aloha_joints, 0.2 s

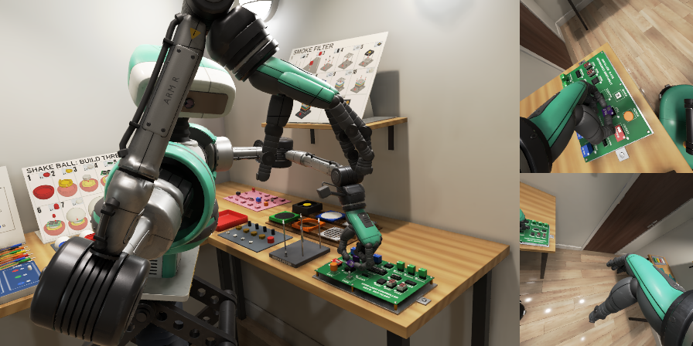R joints -23 80 97 117 99 -115 18, 299 -434 384, 0 -1 -100, 100 0 0, 96, tips 15 -12 123, 21 106 124, 4 106 125, -13 107 122, -28 104 102. L joints 94 28 -92 98 86 -66 19, 459 -20 37, -31 17 -94, -55 78 32, 8, tips 18 -30 107, 18 -62 108, 7 -44 65, -10 -41 58, -21 -41 53. Torso joints 195. Base. Camera 216 -901 486, 4 98 -21, 99 -6 -9
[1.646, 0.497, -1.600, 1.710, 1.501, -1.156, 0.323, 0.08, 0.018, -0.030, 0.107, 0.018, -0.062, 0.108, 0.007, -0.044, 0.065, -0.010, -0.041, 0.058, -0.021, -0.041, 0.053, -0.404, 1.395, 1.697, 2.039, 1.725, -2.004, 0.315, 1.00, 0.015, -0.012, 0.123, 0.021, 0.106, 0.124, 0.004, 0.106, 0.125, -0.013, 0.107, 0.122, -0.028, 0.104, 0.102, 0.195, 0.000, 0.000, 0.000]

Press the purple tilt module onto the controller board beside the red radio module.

[1.634, 0.592, -1.606, 1.818, 1.440, -1.019, 0.340, 0.00, 0.018, -0.033, 0.105, 0.019, -0.057, 0.107, 0.007, -0.044, 0.065, -0.010, -0.041, 0.058, -0.021, -0.040, 0.053, -0.403, 1.397, 1.699, 2.039, 1.726, -2.005, 0.317, 1.00, 0.015, -0.012, 0.123, 0.021, 0.106, 0.124, 0.004, 0.106, 0.125, -0.013, 0.107, 0.122, -0.028, 0.104, 0.102, 0.194, 0.000, 0.000, 0.000]
